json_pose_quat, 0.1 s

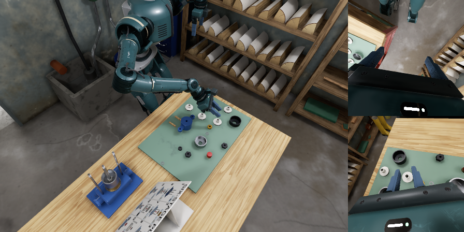R 546 -295 107, 73 13 -67, 17 -98 0, 30. L 271 98 273, 0 0 -100, 0 100 0, 110. Base. Camera 599 -1000 937, -23 56 -79, 91 41 2
{"right": {"position": [0.546, -0.295, 0.107], "rotation": [0.035, -0.911, -0.079, -0.403], "gripper": 0.030}, "left": {"position": [0.271, 0.098, 0.273], "rotation": [0.000, 0.000, 1.000, 0.000], "gripper": 0.110}, "base": [0.000, 0.000, 0.000]}

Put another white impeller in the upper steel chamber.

{"right": {"position": [0.554, -0.287, 0.091], "rotation": [0.035, -0.910, -0.081, -0.404]}}
